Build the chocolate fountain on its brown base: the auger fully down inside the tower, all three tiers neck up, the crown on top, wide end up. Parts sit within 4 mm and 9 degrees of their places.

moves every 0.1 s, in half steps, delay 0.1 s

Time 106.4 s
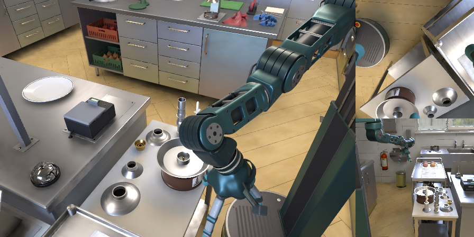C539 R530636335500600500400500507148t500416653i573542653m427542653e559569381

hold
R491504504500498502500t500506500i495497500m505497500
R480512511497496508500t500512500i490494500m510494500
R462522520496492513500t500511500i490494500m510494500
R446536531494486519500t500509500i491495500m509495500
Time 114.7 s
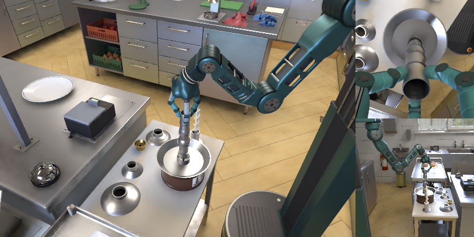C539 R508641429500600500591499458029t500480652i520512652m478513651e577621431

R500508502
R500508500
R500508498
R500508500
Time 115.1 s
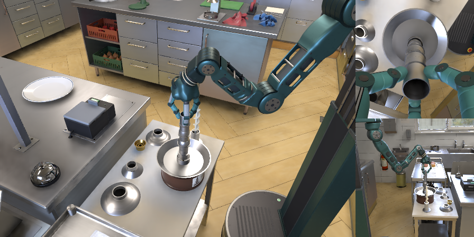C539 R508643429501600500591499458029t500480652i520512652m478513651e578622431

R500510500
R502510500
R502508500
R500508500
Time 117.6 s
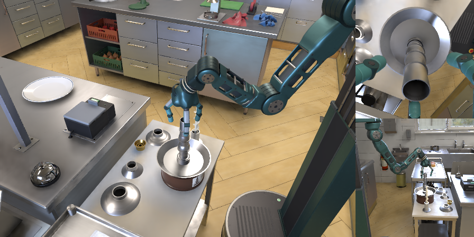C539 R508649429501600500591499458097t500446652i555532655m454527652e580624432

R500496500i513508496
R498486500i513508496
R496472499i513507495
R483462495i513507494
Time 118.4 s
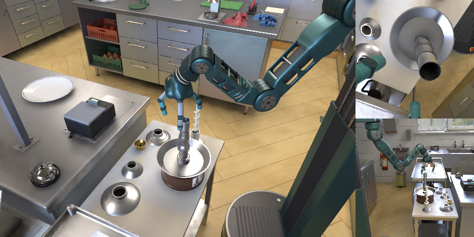C539 R495637424498600498591501458123t500446652i587550643m453527653e567615429

R405484454489502516500t500501500i508504495
R405502452488502520500i505503496
R408512449488502522500t500502500i505503497
R408520447486502522500t500502499i505503496
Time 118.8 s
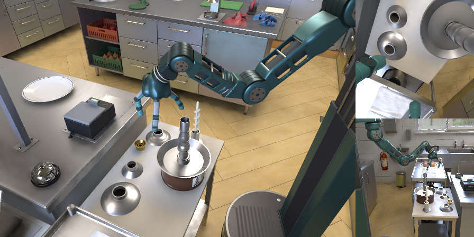C539 R475636414486598490590508456128t500447652i595555637m453527653e558606425

R410526447486502520500t500502499
R417526453489502518500t500502499
R427520456491502515500
R445514468494502511500t500501500
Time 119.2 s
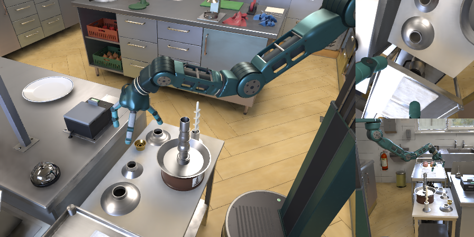C539 R459640404476595483588514454130t500449651i599557634m453527653e551596421

R463510479t500501500
R481506491499500504500
hold
hold
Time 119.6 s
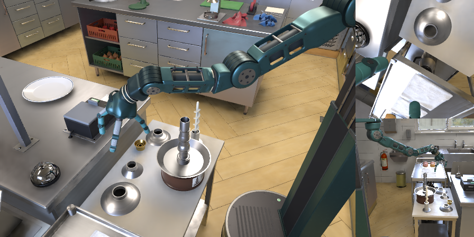C539 R452642400472594481587517454129t500450651i599557634m453527653e547589420

hold
R500502500
R500506500
R500514500e502516500
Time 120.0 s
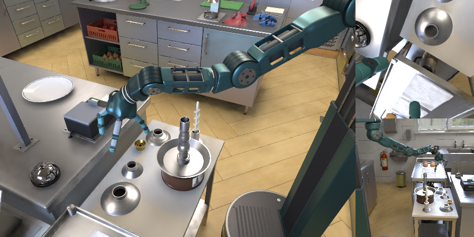C539 R452642400472594481587517454129t500450651i599557634m453527653e547590420

R500524500e502530500
R502534500e502538500
R500540500e500538500
R500550500e500540500
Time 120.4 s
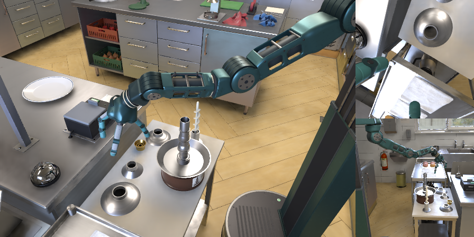C539 R452648400472594481587517454129t500450651i599557634m453527653e547597420

R500550500e500542500
R500544500e500542500
R500544500e500542500
R500544500e500542500
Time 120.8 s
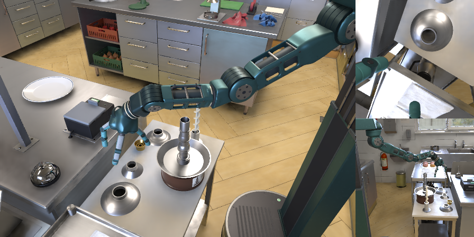C539 R452659400472594481587517454129t500450651i599557634m453527653e547606420

R500542500e500542500
R500538500e500542500
R500540500e500542500
R500540500e500542500
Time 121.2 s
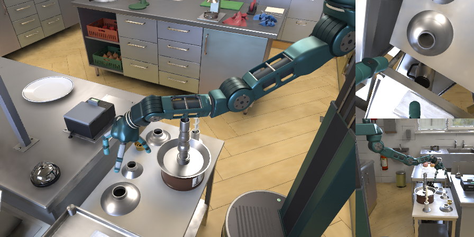C539 R452669400472594481587517454129t500450651i599557634m453527653e547615420

R500542500e500542500
R500542500e500542500
R500542500e500542500
R500540500e500542500
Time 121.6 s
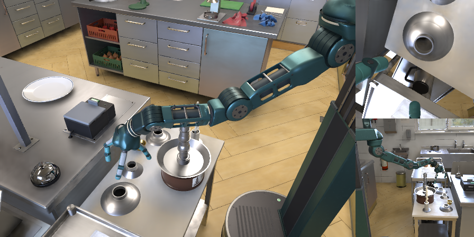C539 R452678400472594481587517454129t500450651i599557634m453527653e547624420

R500540500e500542500
R500544500e500542500
R500542500e500544500
R500542500e500544500
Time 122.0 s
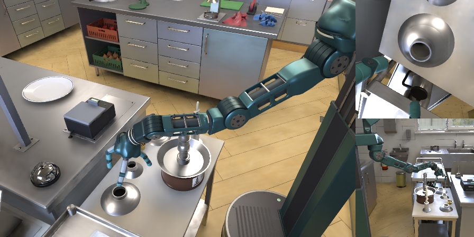C539 R452686400472594481587517454129t500450651i599557634m453527653e547633420

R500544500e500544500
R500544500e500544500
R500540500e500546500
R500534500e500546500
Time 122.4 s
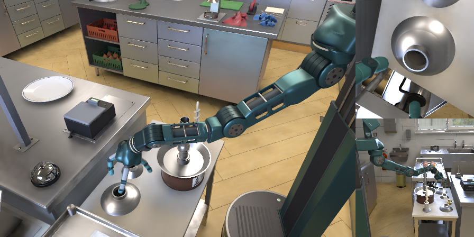C539 R452696400472594481587517454129t500450651i599557634m453527653e547643420

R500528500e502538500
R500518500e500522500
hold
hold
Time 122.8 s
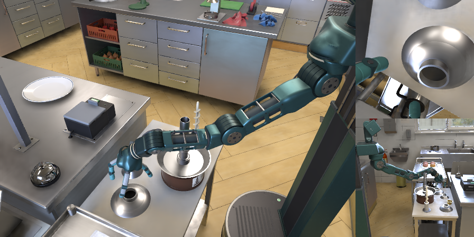C539 R452701400472594481587517454129t500450651i599557634m453527653e547649420

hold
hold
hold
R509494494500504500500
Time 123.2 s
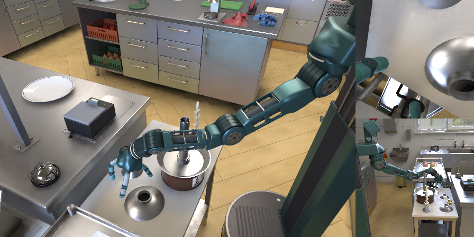C539 R452701400472594481587517454129t500450651i599557634m453527653e547648420

R521488487500508500500
R528484481500512500500
R530482479500518500500
R534484480500524500500
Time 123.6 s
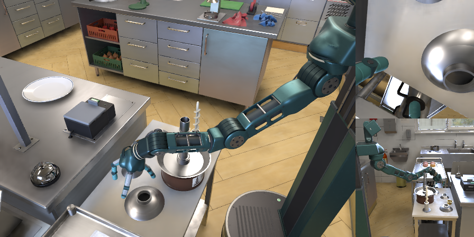C539 R456698397470594483584517448129t500450651i599557634m453527653e551653417

R536486478500528500500
R544494483500530500500
R549500488500532500500
R551514497500530498500
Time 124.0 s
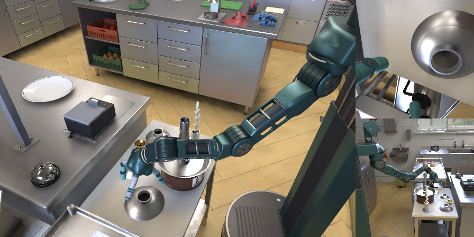C539 R465696393467594489570517431129t500450651i599557634m453527653e557658412

R548522503500524498500
R536524504500514498500
R522522502
R510514502
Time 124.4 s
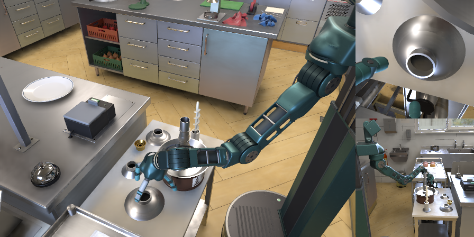C539 R473699394466594494559517421129t500450651i599557634m453527653e562664411

hold
hold
R506514499
R514528499
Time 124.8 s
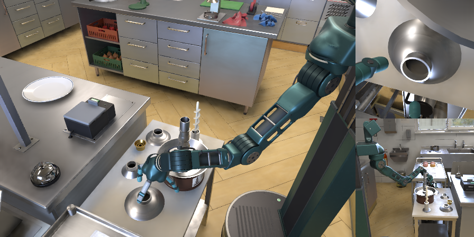C539 R474701394466594494560517421129t500450651i599557634m453527653e563664411

R514536499
R507536497
R502534498
R500526500
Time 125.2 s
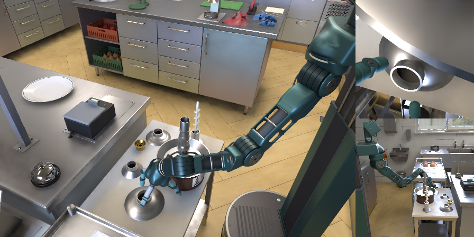C539 R477709394467594494560517422129t500450651i599557634m453527653e565667412

R500514500
hold
hold
hold
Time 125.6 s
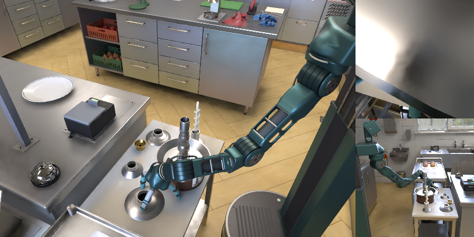C539 R477711394466594494560517422129t500450651i599557634m453527653e565667412

Rt500513500m512493500
hold
Rt500511499m511493500
Rm509495499
Rm508495499
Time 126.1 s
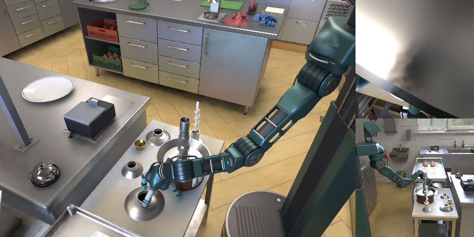C539 R477711394466594494560517422112t500463651i599557634m464521653e565667412

Rt500504498m511494499
Rt500505497m511494498
Rt500506497m511493498
Rt500508498m512493497
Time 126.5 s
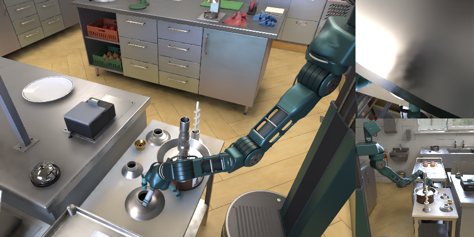C539 R477711394466594494560517422111t500461650i599557634m467519653e565667412

Rt500509499m513493496
Rt500510500
R500500500502500500500
hold
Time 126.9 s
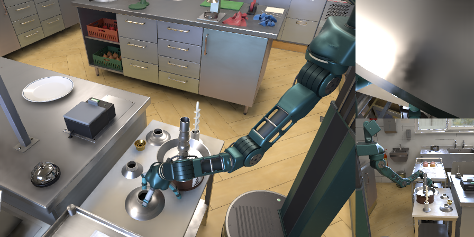C539 R477711394466594494560517422110t500461652i599557634m468518653e565667412

hold
R500500500
R500494500e502494500
R500482500e502482502
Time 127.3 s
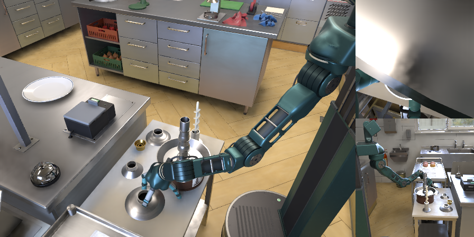C539 R477711394466594495560517422110t500461652i599557634m468518653e565667412

R500468500e500468502
R500454502e500460500
R500444502e500458500
R500450500e500460500
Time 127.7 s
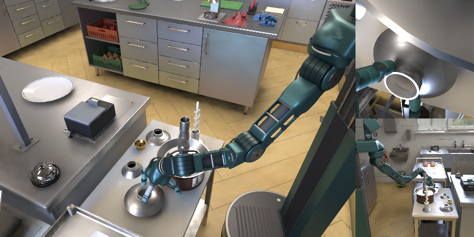C539 R477701394466594495560517422110t500461652i599557634m468518653e565659412

R500458500e500462500
R500464500e502462500
R500460500e502460500
R502460500e502460500
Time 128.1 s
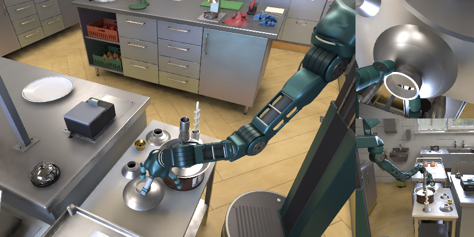C539 R477693394466594495560517422110t500461652i599557634m468518653e565650412

R500458500e500460500
R500460500e500460500
R500460500e500460500
R500460500e502460500
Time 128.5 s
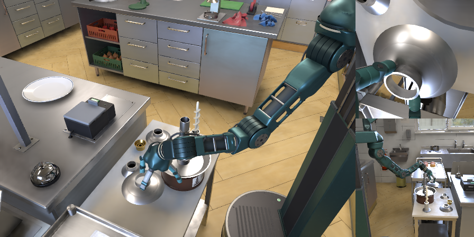C539 R477684394466594495560517422110t500461652i599557634m468518653e565642412

R500458500e500460500
R500460500e502460500
R500464500e502460500
R502472500e502462500
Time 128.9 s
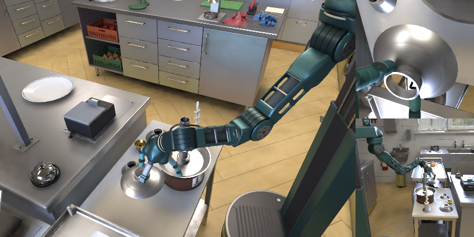C539 R477676394466594495560517422110t500461652i599557634m468518653e565633412

R502484500e502476500
hold
hold
hold
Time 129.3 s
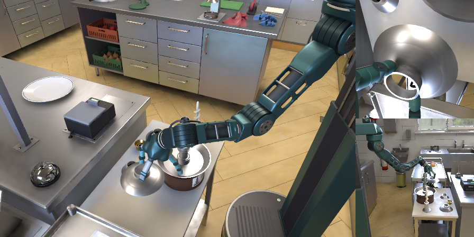C539 R477674394466594495560517422110t500461652i599557634m468518653e566630412

hold
R503482505
R510464512
R517444519500494500500
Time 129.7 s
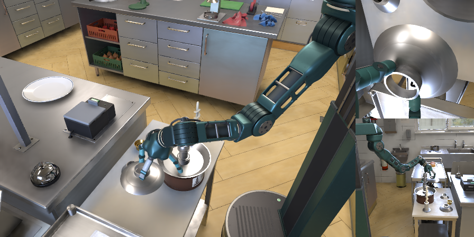C539 R478669395466594495560517422110t500461652i599557634m468518653e566631413

R524428527500488500500
R528414534500484500500
R532408538500480500500
R535408541500474500500
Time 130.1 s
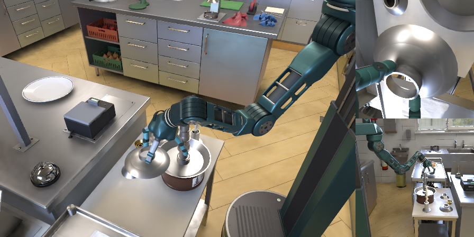C539 R484650402467594490570518431110t500461652i599557634m468518653e568634417

R537408543500472500500
R539414546500472500500
R544420549500472498500
R551440554500472498500
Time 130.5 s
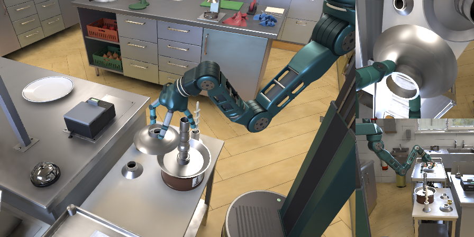C539 R494633412470594484583518447110t500461652i599557634m468518653e566634423

R558462561500474500500
R561492566498478500500
R561516566498480498500
R554536559500482498500
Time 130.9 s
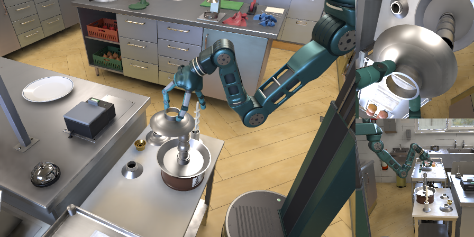C539 R505632424472594479590517460110t500461652i599557634m468518653e569638433

R546546549500486500500
R531542532
R517530517
R507516507500500498500
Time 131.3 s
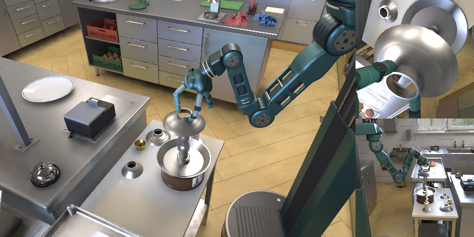C539 R512640432474594477592517466110t500461652i599557634m468518653e579645439

hold
R500500500
hold
R500502500
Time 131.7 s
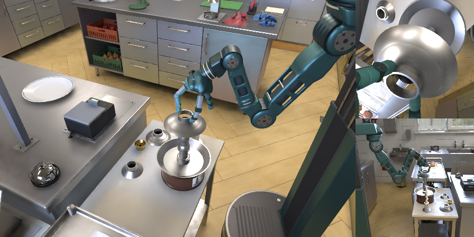C539 R513641432474594477592517466110t500461652i599557634m468518653e580645439

R500512498
R500524498
R498532498
R500536500
